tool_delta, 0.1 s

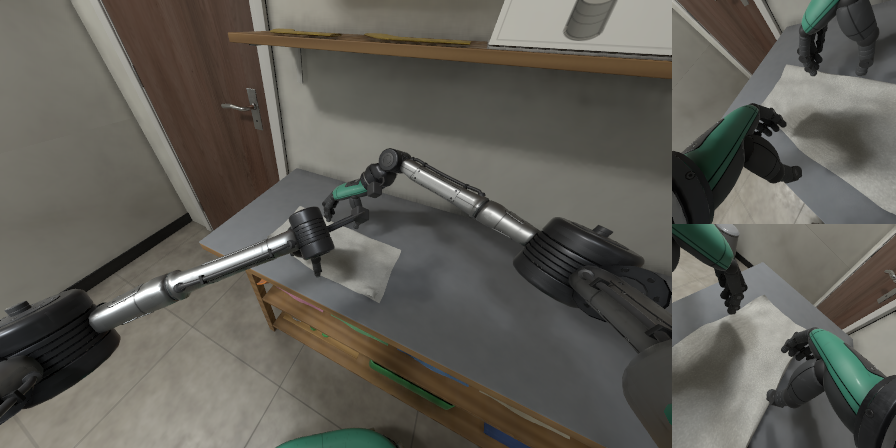R 28 425 476, -4 100 -6, -93 -2 37, 66, tips 15 7 124, 21 87 125, 4 89 125, -12 88 122, -27 91 109. L -55 431 339, 8 100 3, 49 -1 -87, 70, tips 15 -6 125, 21 -90 126, 4 -91 125, -13 -89 122, -28 -91 109. Base. Head -9 34. Camera 1281, 1 68 74, 100 -2 0

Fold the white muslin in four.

R495500507499500500485t500508500i500497500m500498500r500498500l500498501 L504498510500500501494t499498500i500503500m500505500r500503500l500502501 B500500500 E499500
